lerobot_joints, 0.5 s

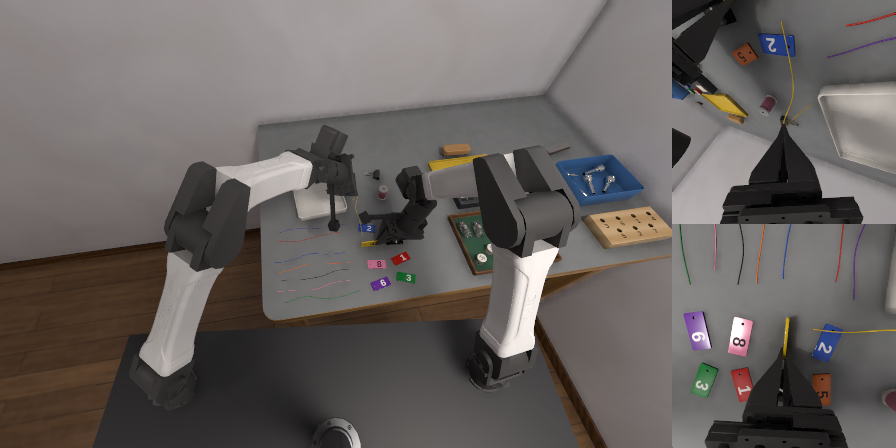R joints 13 32 111 36 75 96, 397 -138 18, -4 25 -97, 99 11 -1, 2. L joints 35 47 73 17 80 34, 515 -80 88, 46 -52 -72, 20 85 -48, 0. Camera 23 -3 712, 53 -2 -85, -4 -100 0
{"right_j1.pos": 12.5, "right_j2.pos": 32.0, "right_j3.pos": 110.8, "right_j4.pos": 36.4, "right_j5.pos": 75.3, "right_j6.pos": 96.3, "right_grip.pos": 3, "left_j1.pos": 34.8, "left_j2.pos": 47.3, "left_j3.pos": 73.2, "left_j4.pos": 16.6, "left_j5.pos": 80.4, "left_j6.pos": 34.2, "left_grip.pos": 0}

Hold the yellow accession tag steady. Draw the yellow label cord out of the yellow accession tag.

{"right_j1.pos": 12.5, "right_j2.pos": 32.0, "right_j3.pos": 110.8, "right_j4.pos": 36.4, "right_j5.pos": 75.3, "right_j6.pos": 96.3, "right_grip.pos": 0, "left_j1.pos": 34.8, "left_j2.pos": 47.3, "left_j3.pos": 73.3, "left_j4.pos": 15.9, "left_j5.pos": 80.7, "left_j6.pos": 34.2, "left_grip.pos": 0}
